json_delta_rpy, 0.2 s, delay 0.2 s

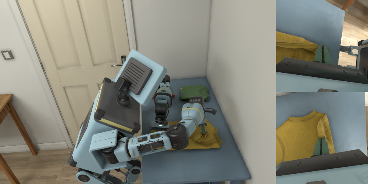R 592 -9 95, 19 -19 -96, -5 -98 19, 2. L 314 -32 58, -15 -55 -82, -98 0 18, 4. Base. Camera 313 -1046 1157, -7 82 -57, 99 1 -11

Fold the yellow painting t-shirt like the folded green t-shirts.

{"right": {"position": {"x": -0.8, "y": 13.2, "z": -10.3}, "rotation": {"roll": -1.6, "pitch": -1.0, "yaw": -0.4}, "grip": 0.00}, "left": {"position": {"x": -0.7, "y": 6.1, "z": -4.4}, "rotation": {"roll": -2.9, "pitch": -0.4, "yaw": 0.7}, "grip": 0.06}}
